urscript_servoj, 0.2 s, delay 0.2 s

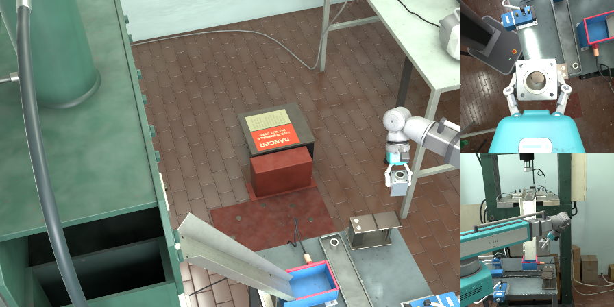R joints 9 42 53 28 -113 53, 556 6 1022, -32 49 -81, 83 55 0, 48. Torso joints 681. Camera 324 1242 2459, 38 -56 -74, -86 -51 -5
servoj([0.1569, 0.042, 0.053, 0.4911, -1.9769, 0.9331])
rq_move(81)
set_torso([0.681])

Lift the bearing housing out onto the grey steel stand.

servoj([0.1605, 0.043, 0.055, 0.5042, -1.9883, 0.9353])
rq_move(116)
set_torso([0.633])
